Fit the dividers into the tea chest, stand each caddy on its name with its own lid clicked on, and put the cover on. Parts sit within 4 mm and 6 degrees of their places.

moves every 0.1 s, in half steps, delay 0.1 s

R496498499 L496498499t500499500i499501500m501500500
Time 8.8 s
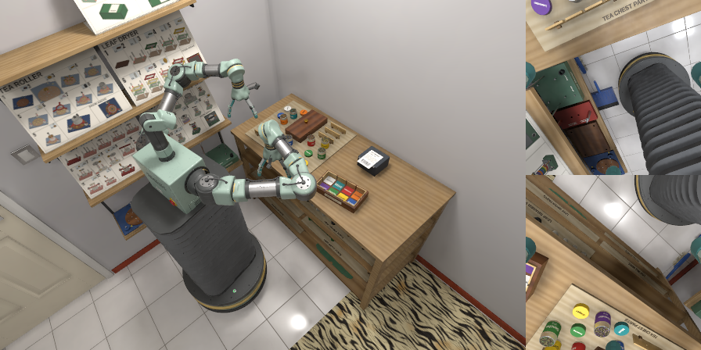C549 R475765486500600500426500567143t500418647i571541647m429541647e503725425 L439739567500600500574500433142t500582647i571459647m429459647e369684576

R501496487 Lt500491500i492505500m508505500
R508492471 Lt500488500i490506500m510506500
R519488443 Lt500489500i490505500m510506500
R530484415 Lt500492500i490505500m509505500
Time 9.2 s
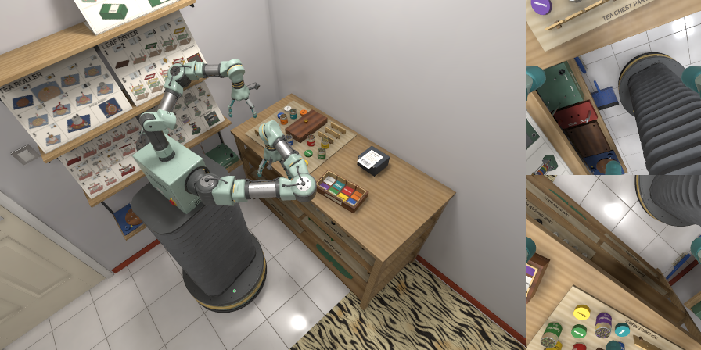C549 R476765483500600500426500567143t500418647i571541647m429541647e503725421 L439739567500600500574500433125t500570647i561465647m439465647e369684576

R536484394 L496496499t500494500i490505500m510506500
R542482381 Lt500495500i491506500m510506500
R541482376 Lt500495500i491506500m510505500
R543480377 Lt500493500i490506500m510506500
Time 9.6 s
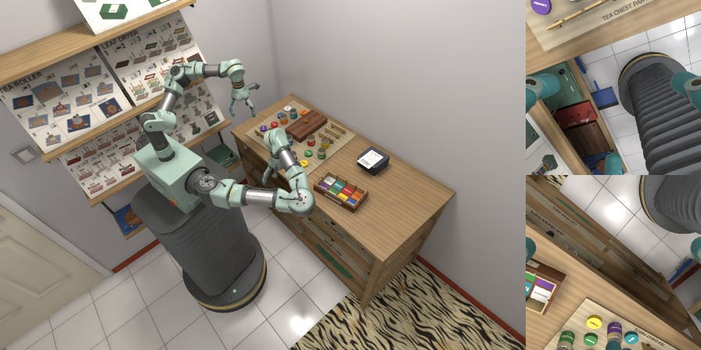C549 R482763468500600500426500567143t500418647i571541647m429541647e500724406 L439739567500600500574500433105t500564647i551470647m449471647e369684576

R538482390 Lt500492500i490506500m510506500
R531484407 Lt500491500i490506500m510506500
R521488433 Lt500492500i490506500m510506500
Lt500492500i489506500m510506500
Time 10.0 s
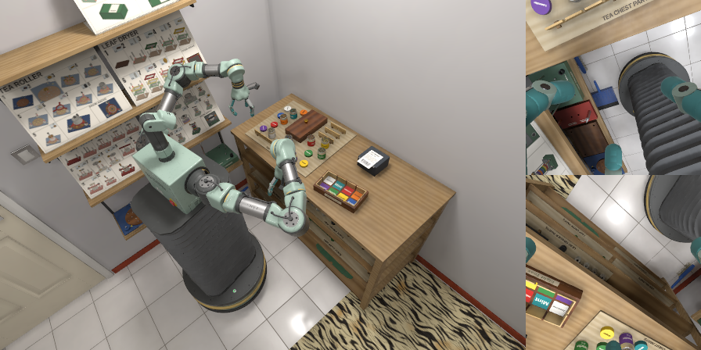C549 R488761452500600500426499567143t500418647i571541647m429541647e491723386 L439739567500600500574500433081t500554647i540477647m461477647e369684576

Lt500492500i489506500m511506500
Lt500489500i489506500m511506500
Lt500488500i489506500m511506500
Lt500488500i489506500m511506500
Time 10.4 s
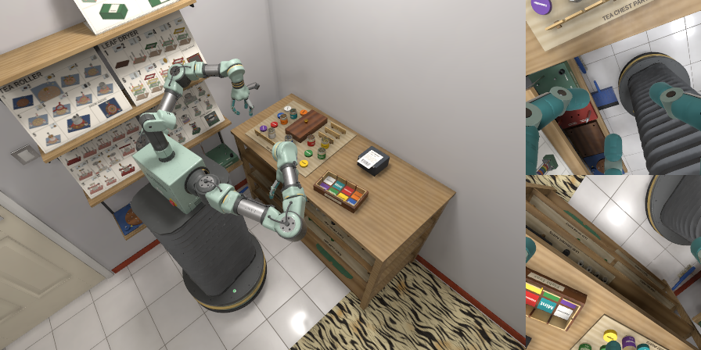C549 R489760449500600500426500567143t500418647i571541647m429541647e489723382 L439739567500600500574500433054t500543647i527484647m473484647e369684576

L496496499t500487500i495503500m505503500
Lt500487499i495503499m505503499
Lt500487499
R496496499 L494494500t500489496i484509493m516509493
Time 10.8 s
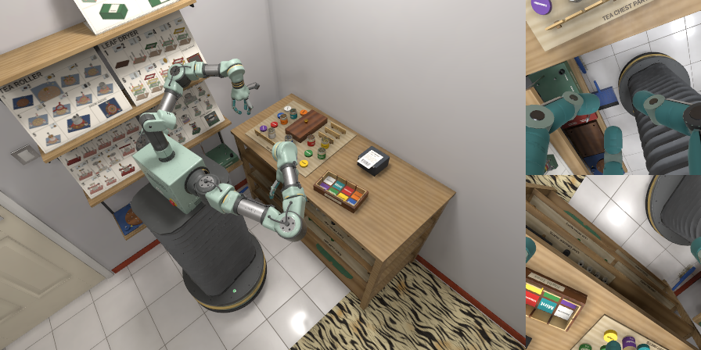C549 R489760448500600500426500567143t500418647i571541647m429541647e489723382 L439739567500600500574500433031t500527647i519489647m481489647e369684576

R494494500 Lt500497500i499501500m501501500
L494494500t500492497i489506495m511506495
Lt500501502i507496503m493496503
hold
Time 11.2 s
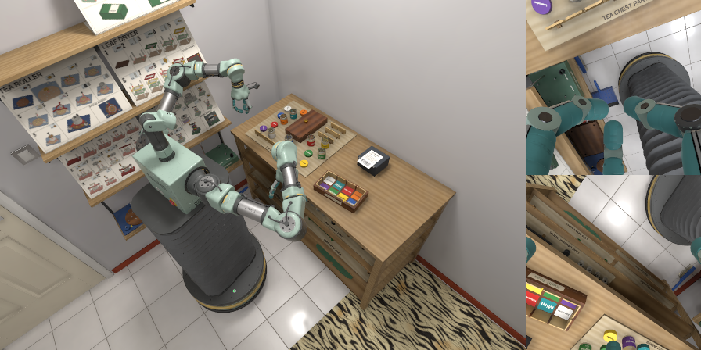C549 R489760448500600500426500567143t500418647i571541647m429541647e489722382 L439738567500600500574500433012t500517644i510494643m490494644e369684576

hold
B501499499
B504494492
R498498499 B510486482
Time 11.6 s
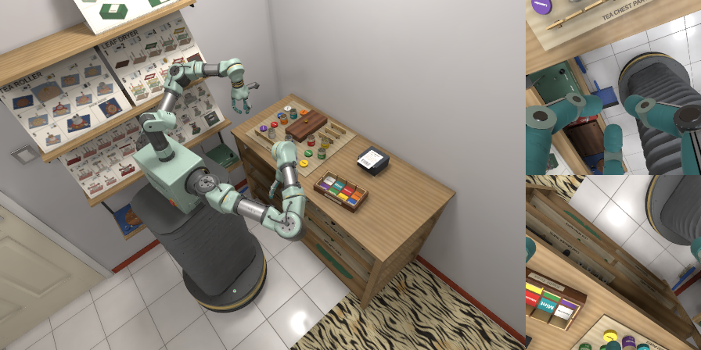C549 R489759448500600500426500567143t500418647i571541647m429541647e489722382 L439738567500600500574500433025t500520646i517490646m483490647e369684576

B516476469
B522467458
B526459448
B530452440
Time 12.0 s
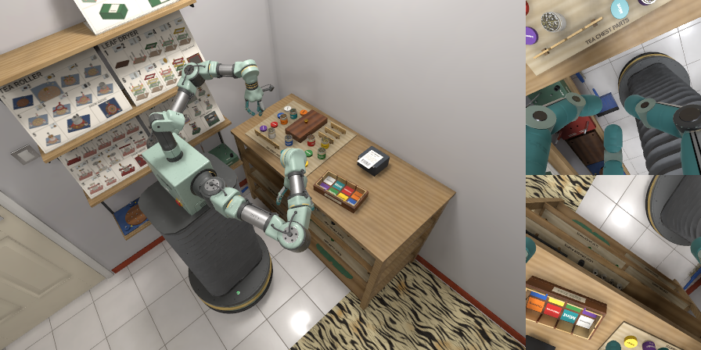C549 R499759435500600500433500574143t500418647i571541647m429541647e493722371 L461738558500600500567500426025t500520647i518490647m482490647e389684573

L498496495 B533446433
B535443428
B536441425
B536440424
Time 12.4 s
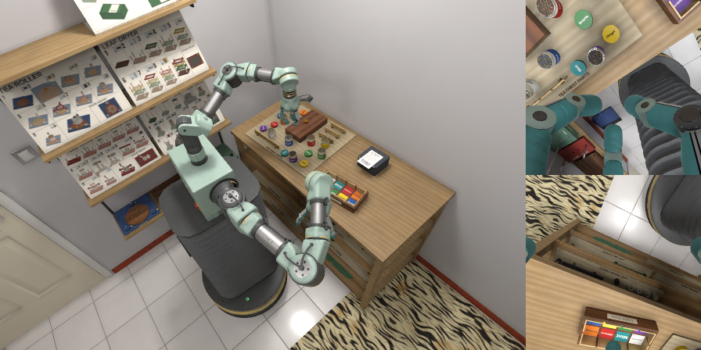C549 R518760403500600500448500586143t500418647i571541647m429541647e498722343 L505738531500600500552500414025t500520647i518490647m482490647e434684562

B536440425
B535443429
B533447434
B529453441
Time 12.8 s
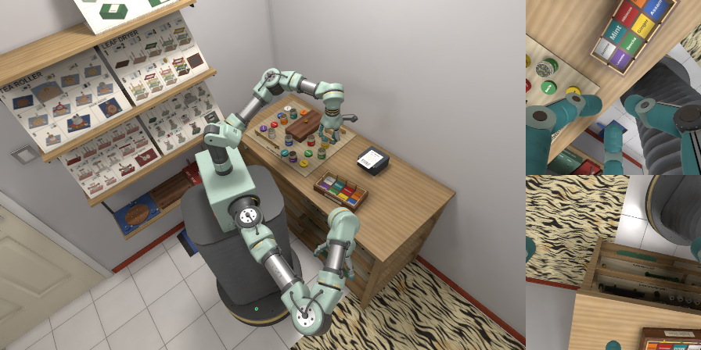C549 R530760365500600500467500595143t500418647i571541647m429541647e498722310 L544738493499600500532501405025t500520647i518490647m482490647e482683538

B525461449
B520469460
B515478471
B509487483
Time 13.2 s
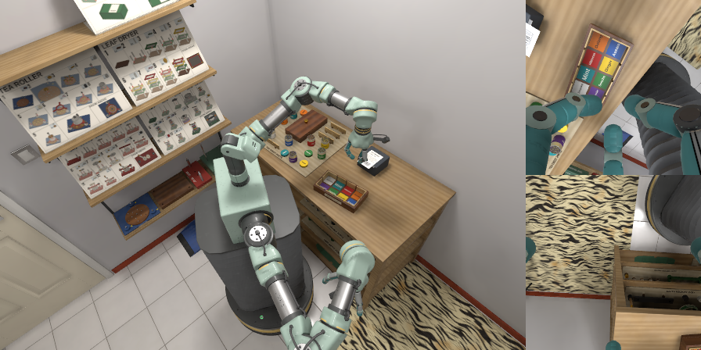C549 R534760340500600500481500598143t500418647i571541647m429541647e494722288 L565738465500600500519501402025t500520647i518490647m482490647e511683517

hold
hold
hold
hold
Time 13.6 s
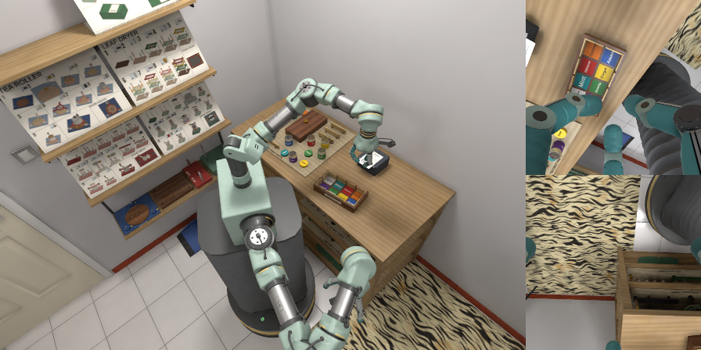C549 R533759337500600500482500598143t500418647i571541647m429541647e493722284 L567738462500600500517500402025t500520647i518490647m482490647e517683512

hold
hold
hold
hold
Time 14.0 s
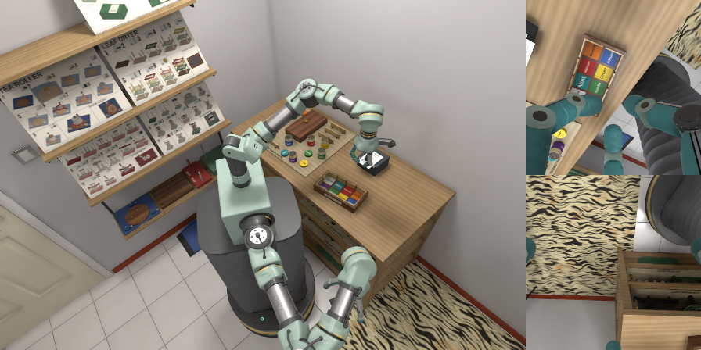C549 R534760336500600500483500598143t500418647i571541647m429541647e492722284 L567738461500600500517500401025t500520647i518490647m482490647e517684511

hold
R497496503 L481504520500492500500
L465512538500484500500
L443522566500474500500
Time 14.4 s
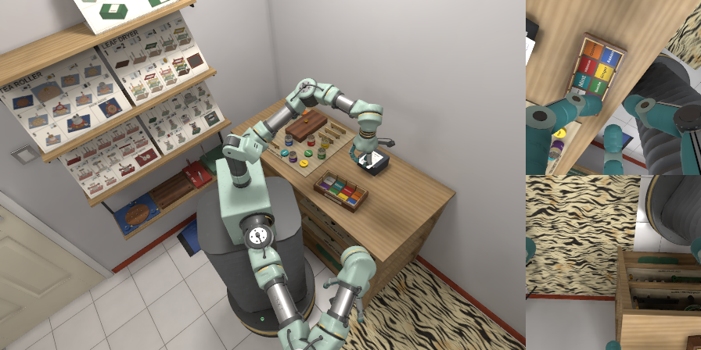C549 R534760337500600500482500598143t500418647i571541647m429541647e493722284 L566739462500600500519500402025t500520647i518490647m482490647e517684512

L425530589500464500500
L411536604500458500500
L403538612500454500500
L401540613500454500500
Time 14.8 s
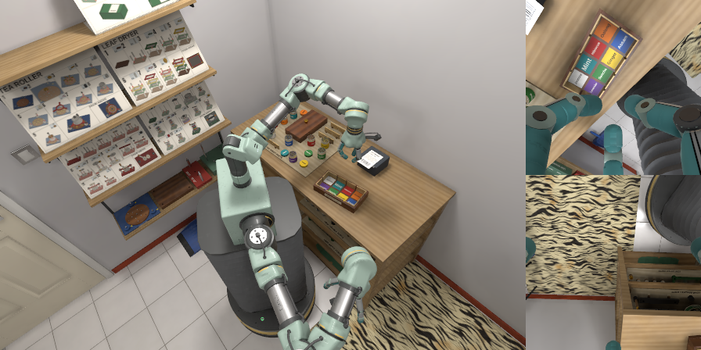C549 R534760337500600500483500598143t500418647i571541647m429541647e493722284 L556743475500600500536500407025t500520647i518490647m482490647e511686525

L401540613500452500500
L402540614500452500500
L402540614500452500500
L402542616500452500500
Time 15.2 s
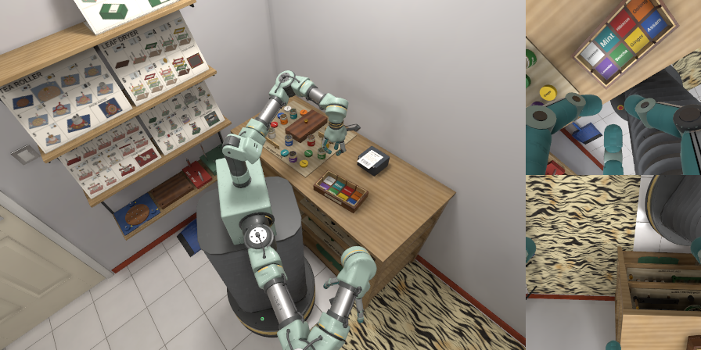C549 R534760337500600500483500598143t500418647i571541647m429541647e492722284 L541750492500600500558500419025t500520647i518490647m482490647e497692543

L402542616500452500500
L400542615499454502500
L400540615499452502500
L401540613499452502500
